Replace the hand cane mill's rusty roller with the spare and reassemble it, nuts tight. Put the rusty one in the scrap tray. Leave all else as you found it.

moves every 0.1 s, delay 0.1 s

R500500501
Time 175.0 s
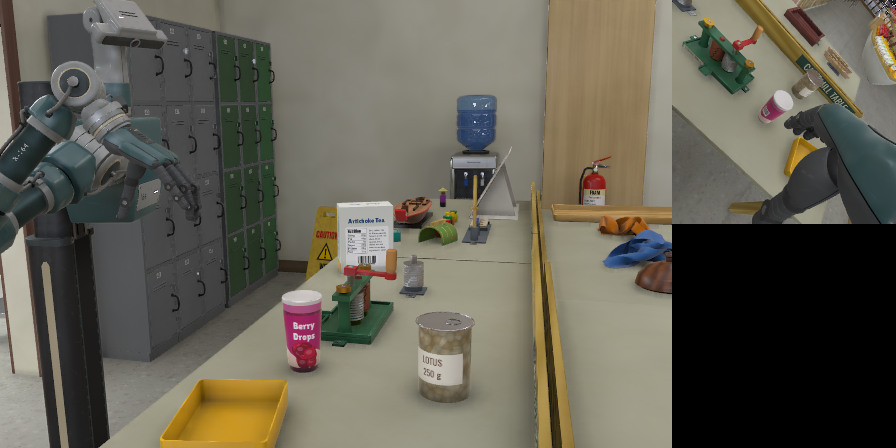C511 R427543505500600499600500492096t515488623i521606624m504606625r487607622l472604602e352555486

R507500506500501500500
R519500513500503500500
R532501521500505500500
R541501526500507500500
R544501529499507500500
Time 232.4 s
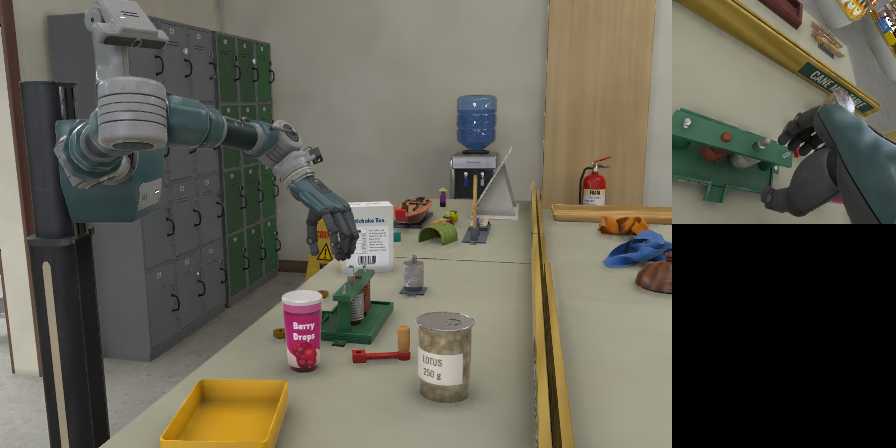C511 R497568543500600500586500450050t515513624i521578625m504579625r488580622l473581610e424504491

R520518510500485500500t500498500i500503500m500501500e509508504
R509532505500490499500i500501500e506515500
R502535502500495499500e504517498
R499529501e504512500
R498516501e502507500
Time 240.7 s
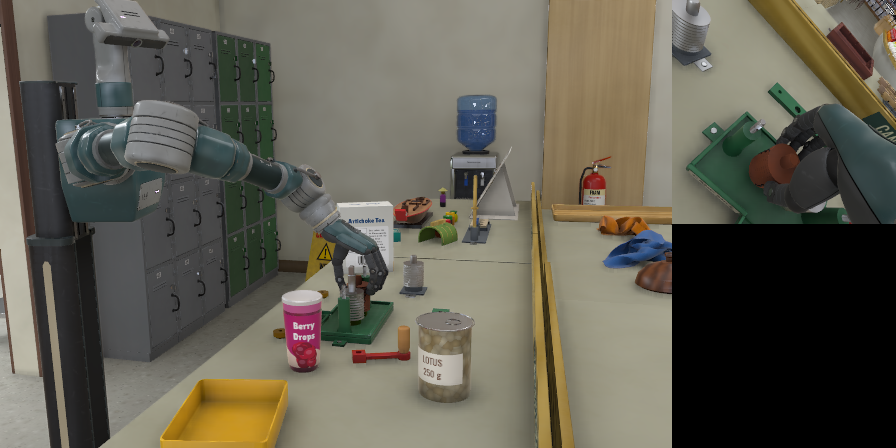C511 R508590553500600500600500491040t515519624i521574626m504574625r488569621l472571609e432513495

R499486500t505541484i499476493
R500472500t505543483i499473492m501484496r500497500l500497500
R500453502500502499500t504541483i499471491m501483495
R499440501500504499500t505542482i499472491m500484495e491476499
R496438496500509500500i499473492e490474500
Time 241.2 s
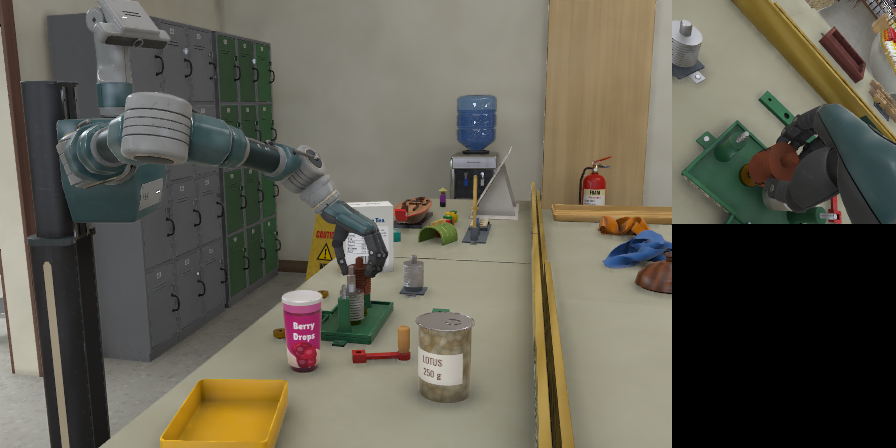C511 R508577553500600500599500489037t515522624i522574626m504574626r488566621l472568609e430510494

R495442489500514500500t505541483m500485495e489477499
R490450478500516500500e484483495
R486458468500516500500t504539484i498474492e478489490
R482469459500517500500t503538485i498475492m501486495e473496485
R480479454500517500500t503537486i498475493e471502483
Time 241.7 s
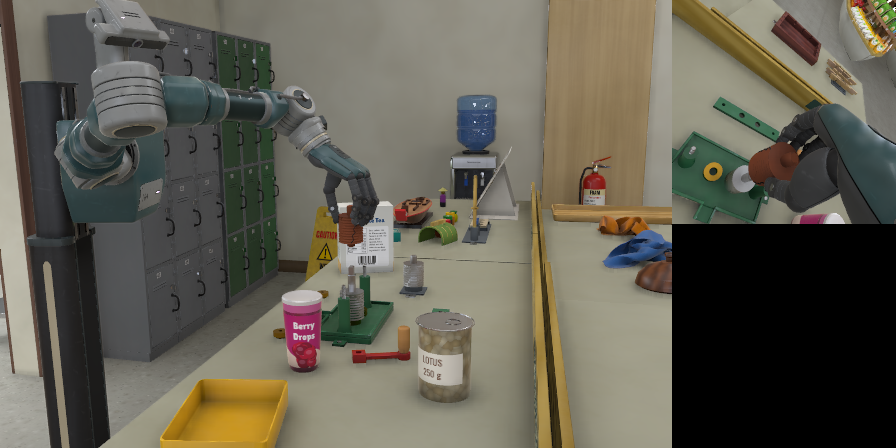C511 R503552541500600501593500463037t516522624i522574626m503574626r488566621l472568609e422499492

R479489451499516500500t503536486m501486496e470508483
R479495451499516500500i499476493e470513483
R478500451499516500500e471515485
R478504451499516500500e471517486
R479507452500516500500e472518488
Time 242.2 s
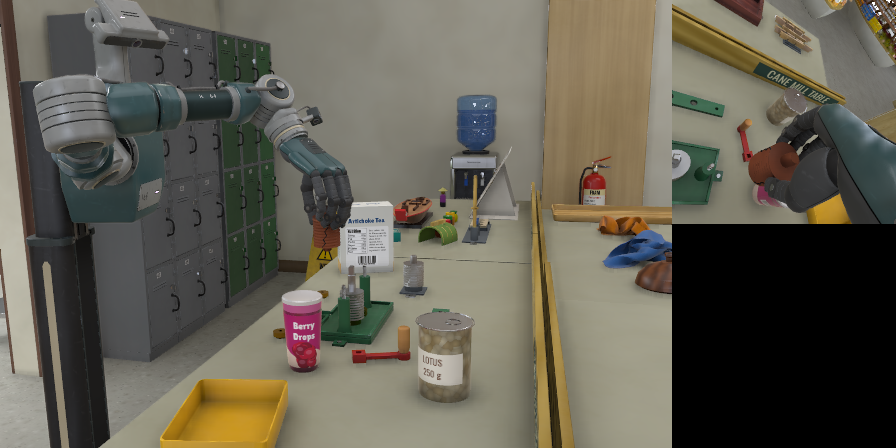C511 R492550514501600500578500437037t515522624i521574626m504574626r488566621l472568609e406504483

R479509452500516501500e474518490
R479510452499517500500e476518492
R479511452499517500500e476518493
R479512453499516500500e478516495
R479512453499516500500
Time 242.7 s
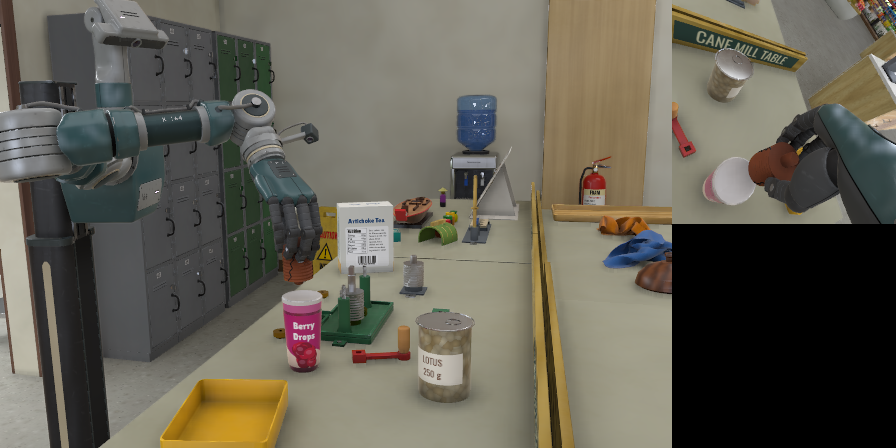C511 R481557487500600500555500416037t515522624i521574626m504574626r488566621l472568609e391514477

R479512454500516500500t503535487
R479513453500516500500
R480514454499516500500
R480516455499516500500
R481518456499516500500
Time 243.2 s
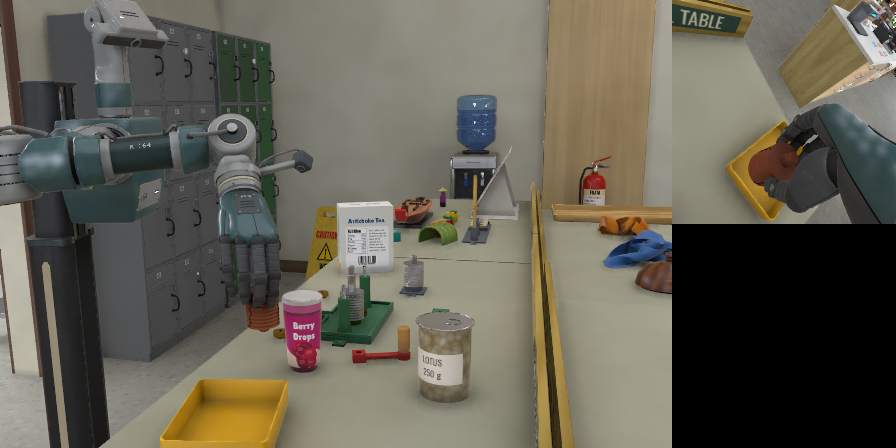C511 R471566461500600500528500404037t515522624i521574626m504574626r488566621l472568609e381522476

R482519459499516500500
R486519471499513500500
R491517482499509500500
R496509493
hold
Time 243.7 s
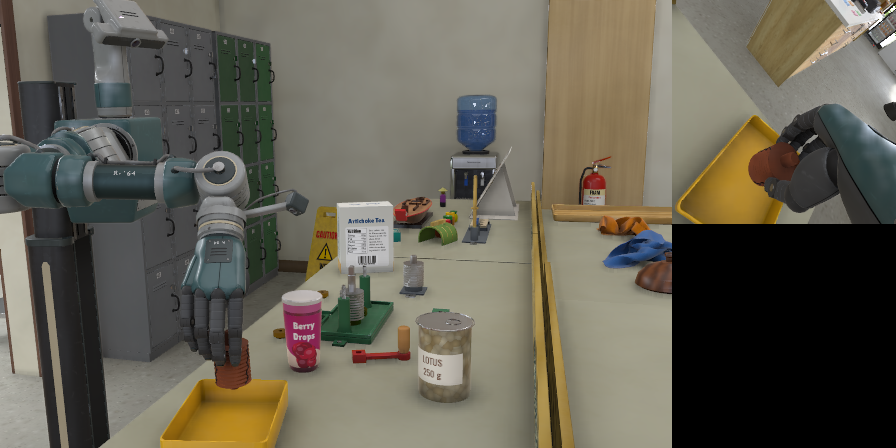C511 R464578444500600500505500400038t515522624i521574626m504574626r488566621l472568609e379524476

R499496502500501500500
hold
hold
R501505502499499501500
R502514503499499502500
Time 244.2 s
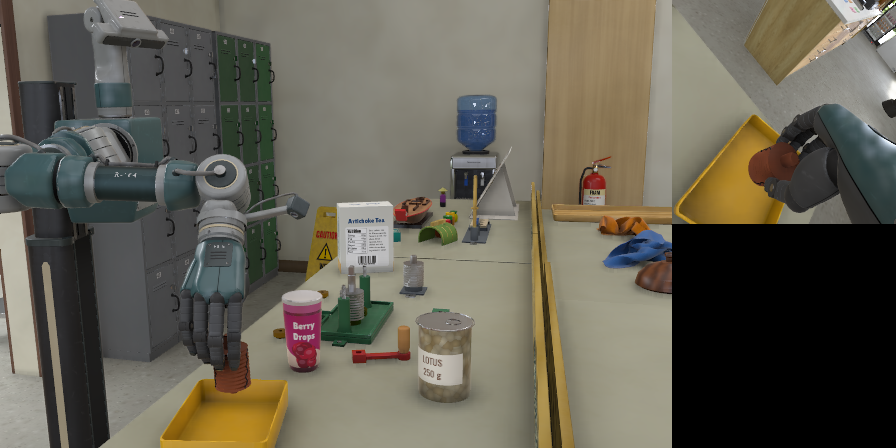C511 R464579444500600500504500400037t515522624i521574626m504574626r488566621l472568609e379524476

R501520503499500502500
R500520502
R499516501
R499510501
R499506502
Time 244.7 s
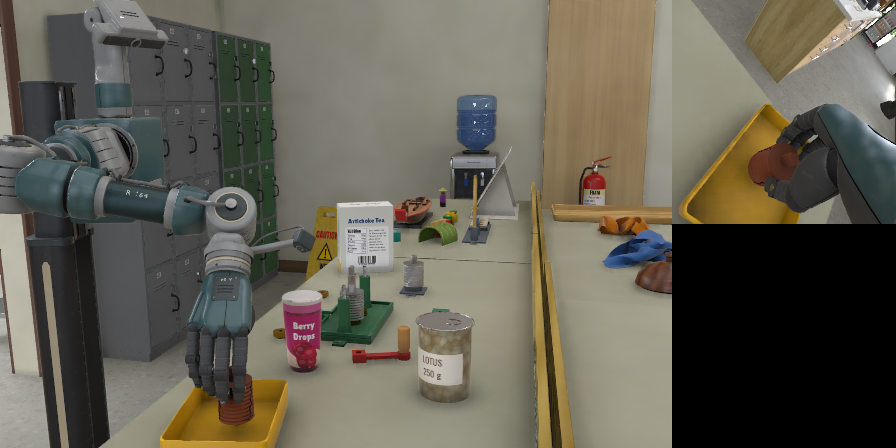C511 R464590445497600499504499400038t516522624i521574626m504574626r488566621l472568609e382524476

R499503502
hold
hold
R499501501t501527492i499482496m501490497
R499502501t500509498i500494499m500496499
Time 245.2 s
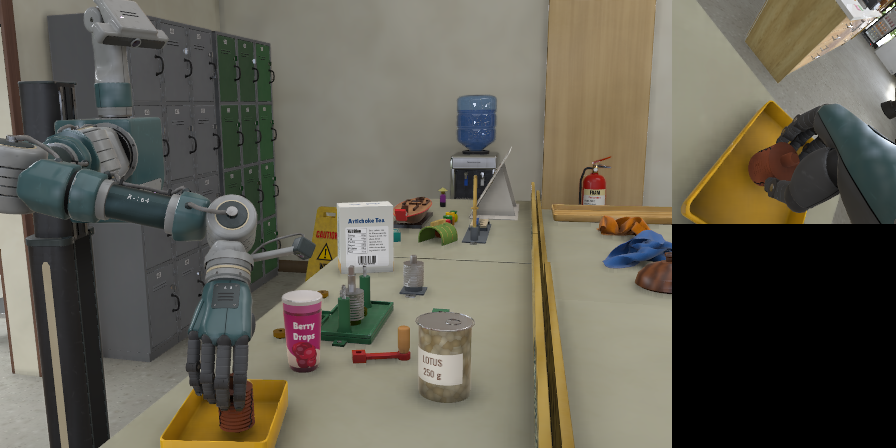C511 R464592445498600499504499400038t515522624i521574626m504574626r488566621l472568609e383524476

R498502501t500499500i500501500m500501500r500501500l500501500
Rt500499500i500501500m500501500r500502500l500502500
Rt500499500i500502500m500502500r500503500l500503500
R498499501t500498500i500502500m500502500r500503500l500503500
R498488501t500494500i500505500m500505500r500507500l500507500
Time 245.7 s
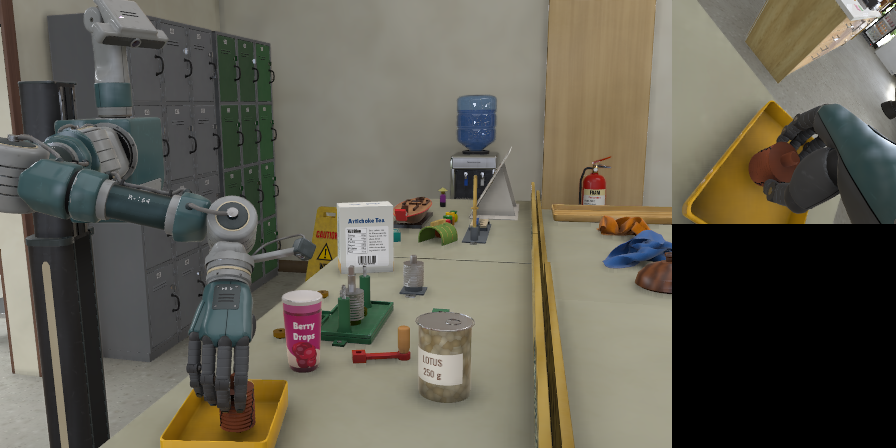C511 R464593445497600499504499400043t516519624i522577626m504576626r488568621l472570609e383524476

R499475502t500488499i499509499m500509499r500513500l500515500
R502462508500496500500t500486500i499513499m500513499r500515501l500518500
R506456516500493500500i499509499r500515500l501514499
R512462528500490500500i500504500m500505500r500510500
R518473539500489500500t499499500l500502499
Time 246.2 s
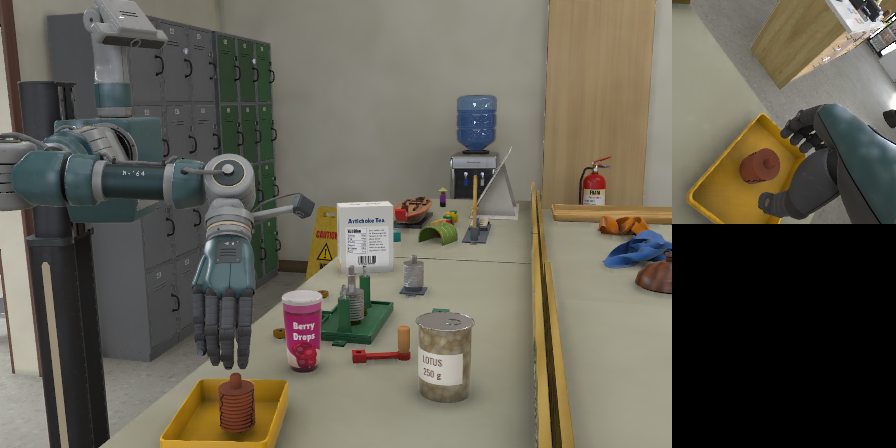C511 R466576449498600499511499401070t516505624i521590625m504590625r488586622l472590609e381524476

R522482546500488500500
R523487549501488500500l499503499
R523491549501487500500
R523494549500487500500
R523496550500488500500e526488505
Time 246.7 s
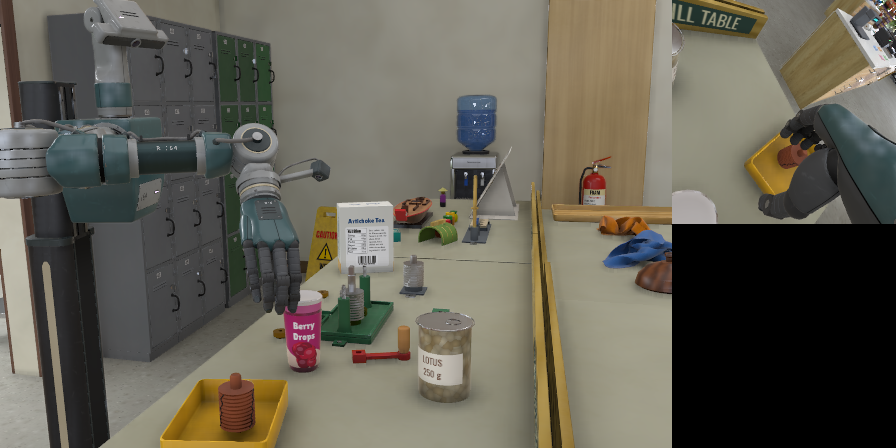C511 R478568474498600498534499406071t515504624i521590625m504590626r488589622l473589609e389520476

R523497550501488500500e526486506
R523497549501488500500e528486508
R522499550501488500500
R523499550500488499500
R523500549500487499500
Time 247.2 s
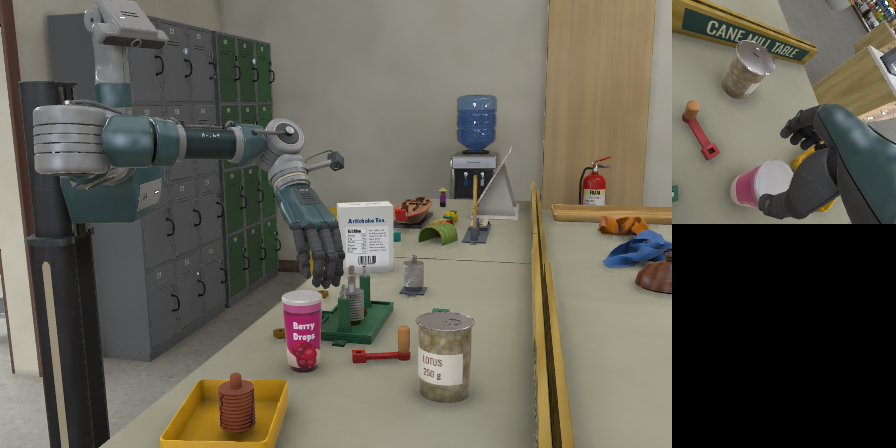C511 R491568500498600499554500416070t515504624i521590625m504590626r488589622l473589609e405513480

R523501549501487500500
R522502550501488500500e532491517
R523502550500488499500e532490519
R523501549500488499500
R523502549501488500500
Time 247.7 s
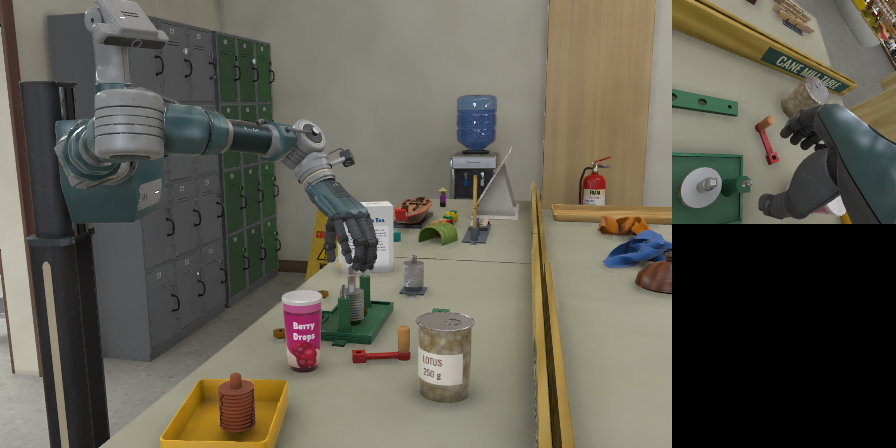C511 R504569526499600498572500430070t515504624i521590625m504590626r488589622l473589609e423508489

R522503549501488500500
R522503550500487499500e530498526
R522503550500487499500e529498528
R523503549500488499500e528501529
R523504549501488499500e526502530
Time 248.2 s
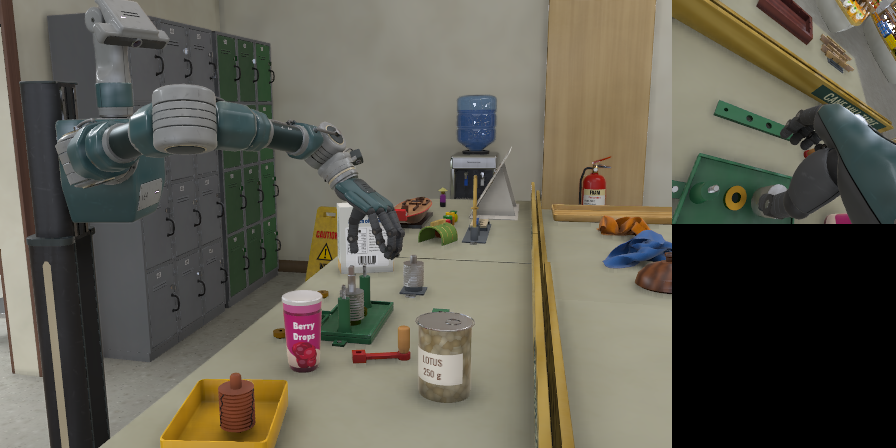C511 R517571553499600499586500449070t515504624i521590625m504590626r488589622l473589609e439507503

R523505549501488500500
R522505549501488500500
R522506549500488499500
R522507549500488499500e520507535
R522508549501487499500e519508537
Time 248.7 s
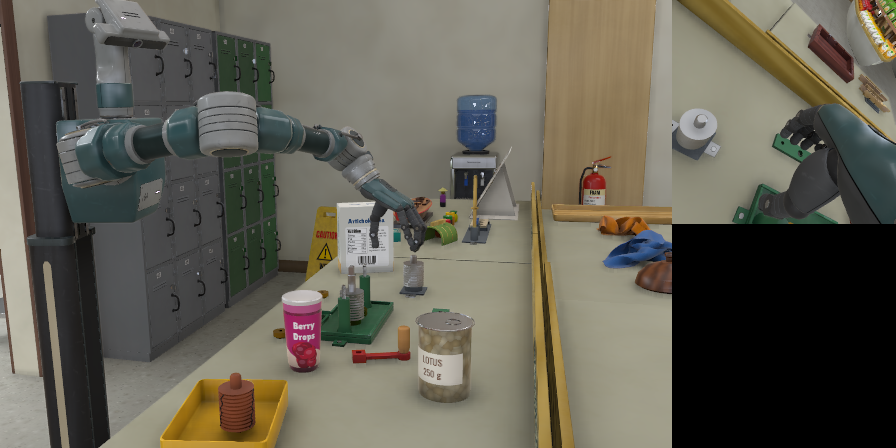C511 R530574579499600499595500469070t515504624i521590625m504590626r488589622l473589609e453510521

R522510547501488499500
R519517543500488499500
R516523536500490499500
R509526521500494499500
R502524507
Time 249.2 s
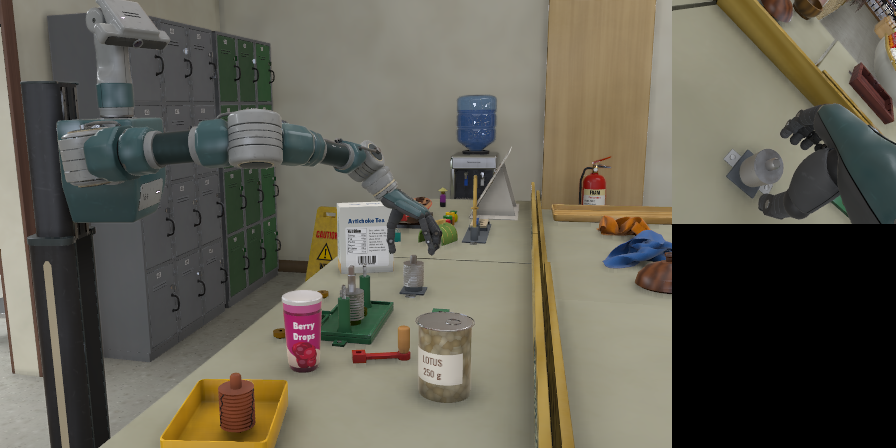C511 R540583601500600500599500490070t515504624i521590625m504590626r488590622l473589609e462517540

R499514499
hold
R499500500500500500500
hold
hold
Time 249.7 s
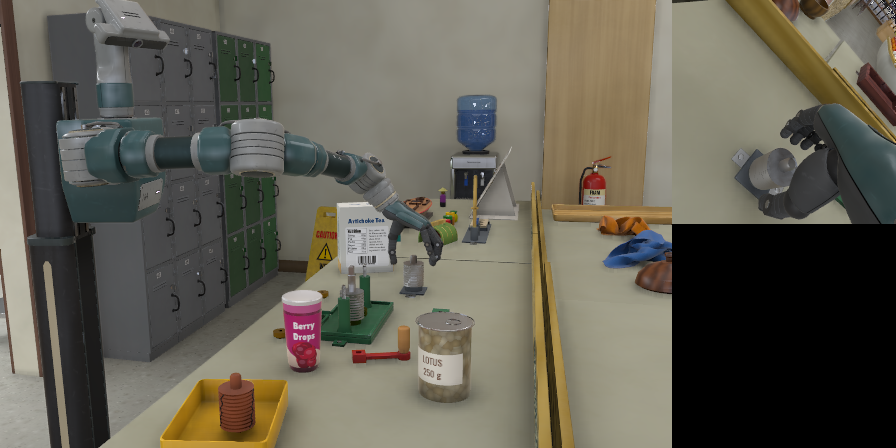C511 R541588601500600500600500491070t515504624i521590625m504590626r488589622l473589609e462521542

R499502499t500504500i500497500m500497500r500498500l500499500
R499505497t500509500i500492500m500492500r500492500l500493500e500500500
R499507496t500513500i500488500m500488500r500488500l500491500
R500506498t500512500i500488500m500488500r500488500
Rt500511500i500488500m500487500r500488500l499492499
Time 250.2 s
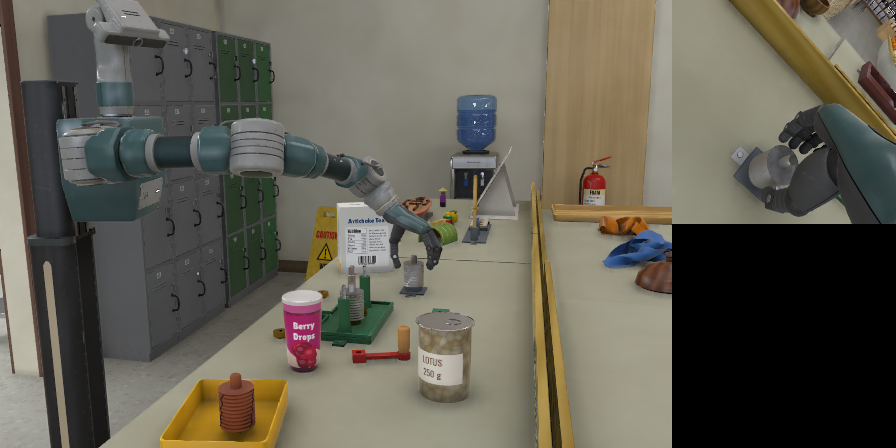C511 R541591600500600500600500491052t515514624i521580625m504581626r488580622l473580610e462521541

Rt500509500i500488500m500488500r500488500l499490500
R499499501t500497500i500495500m500494500r500495500l500491500
Rt501507499i500496499m501498499r500496500l500496500
Rt502526494i499488497m501495497
R498498501t504543485i499481494m501491496
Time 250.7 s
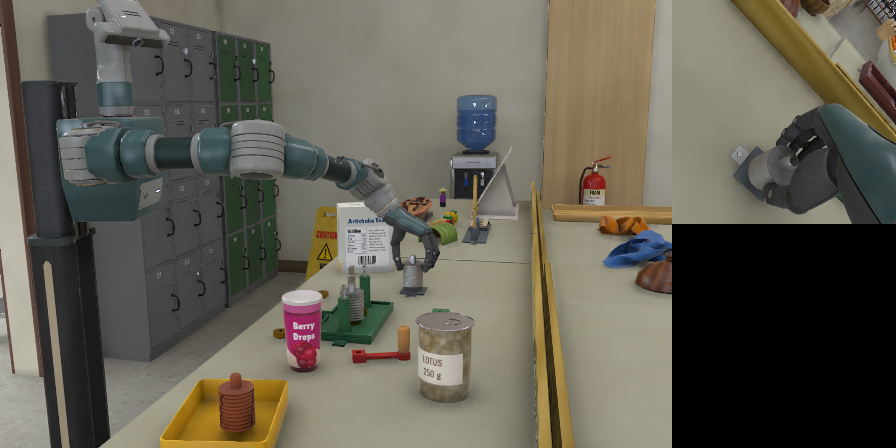C511 R541591600500600500600500490040t515517625i521572626m504572626r488569622l472570609e462522541

R499488501t505544483i499478493m500489496
R499476499t505544482i499474492m500484495r500499500l500499500
R493464491i499472491r500497500l500496500
R484457481t504541483m501482494
R478461471e485477465
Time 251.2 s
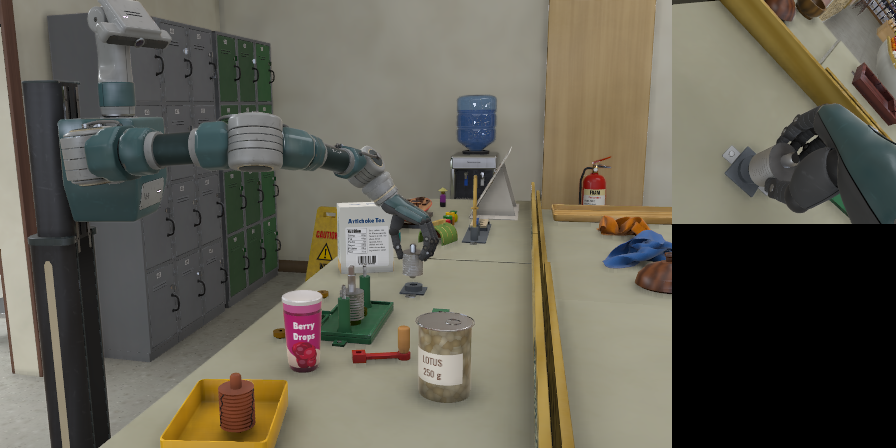C511 R539582597500600500600500491037t515522624i521574626m503574626r488566622l472568609e461518538

R475468466e482480463
R473476463e479486461
R473478463t504540484i499473492m501483495e476490460
R472481463e474491462
R471483462t504539485i499474492m501484495e471494462
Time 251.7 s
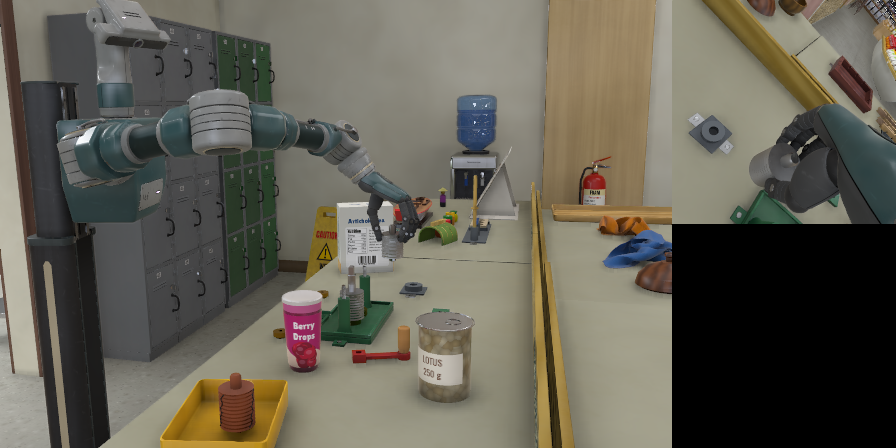C511 R525569577501600500600499491037t515521624i521574626m503573626r488565622l472566609e450509517

R471486461t503537486i499475493e468495463
R472491461t503536487i499476493m501485495e468500466
R473503464t503535488e469506469
R477514469t503534488i498477493e474512475
R485520481t503533489i498477494e484511485
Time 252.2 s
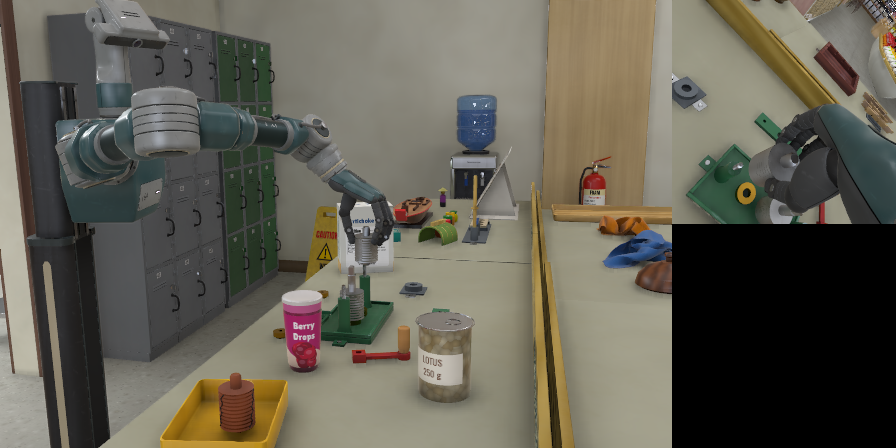C511 R510568557501600500600499490037t515521624i522573626m503573626r488565622l472566609e433508497

R493519493e494508494
R497511500
hold
hold
Rt502532490i499479494m501487495
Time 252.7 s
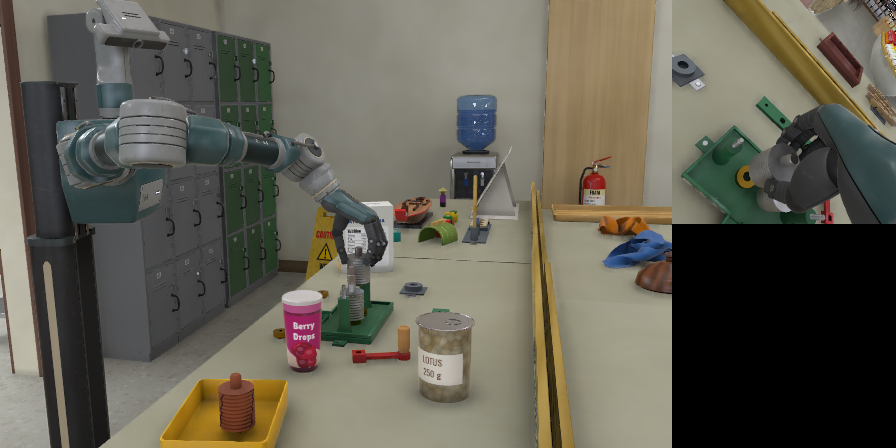C511 R508575553500600500600500491038t515521624i521573626m503573626r488565622l472566609e429512493

Rt502531490
hold
R499498501
R499501502499500500500t502534488i499478493m501486495
R499506502498500500500t502535488i499477494
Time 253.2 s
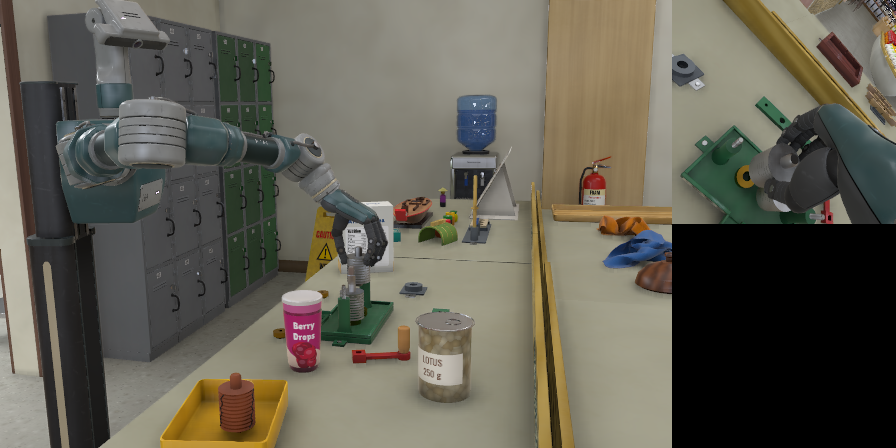C511 R508575553500600500600500491038t515521624i521573626m503573626r488565622l472566609e429512493

R499511501i500477493
R498515501t502536487
R498515501
R499513502
R499509502
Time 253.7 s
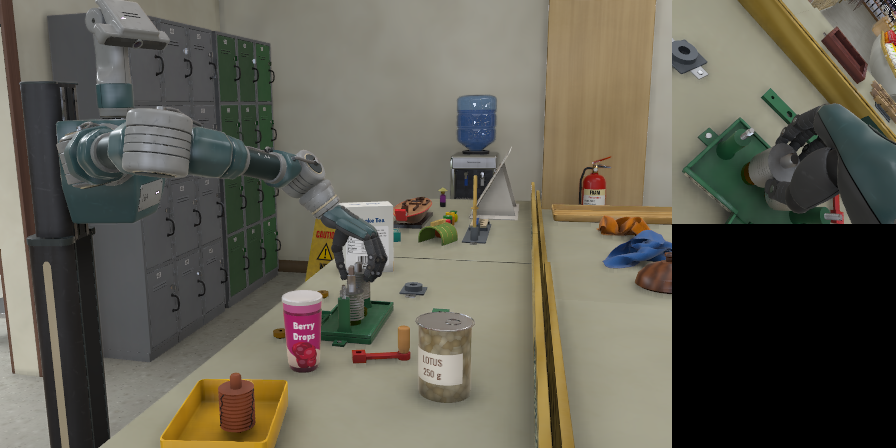C511 R508584553500600498600500490037t514521624i522573626m504573626r488565622l472566609e431515494

R499506501
R499504501
R499503501
R499503501t504535488m501485495e502499502
R499502501
